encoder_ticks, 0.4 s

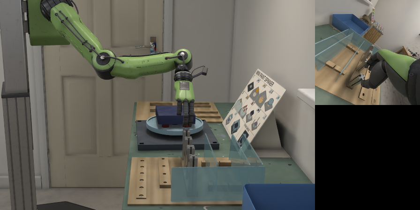R joints 30 45 62 -97 82, 457 -628 170, -2 -1 -100, -30 -95 2, 40, tips 15 19 124, 24 75 126, 6 74 125, -10 40 66. Torso joints 770. Base. Camera -84 -1987 627, 29 92 -27, 95 -30 1
2391,2561,2758,946,2982,40,15,19,124,24,75,126,6,74,125,-10,40,66,770,0,0,2048

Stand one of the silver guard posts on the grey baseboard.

2405,2556,2735,944,3010,40,15,20,125,23,74,126,6,74,125,-10,40,66,770,0,0,2048
